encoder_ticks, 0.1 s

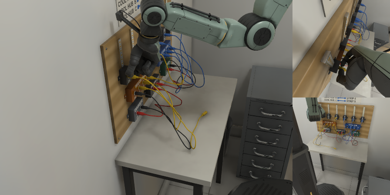R joints -56 22 93 -19 -107 129, 465 443 287, 17 52 -83, 31 -83 -46, 2, tips 22 42 128, 25 72 130, 8 55 75, -14 52 67. Torso joints 821. Base. Camera -224 1051 780, 61 -59 -53, -72 -69 -6
1416,2294,3106,1830,835,3517,2,22,42,128,25,72,130,8,55,75,-14,52,67,821,0,0,2048

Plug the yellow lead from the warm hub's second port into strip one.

1405,2267,3147,1807,812,3523,7,22,39,128,24,75,130,8,54,78,-14,51,70,821,0,0,2048
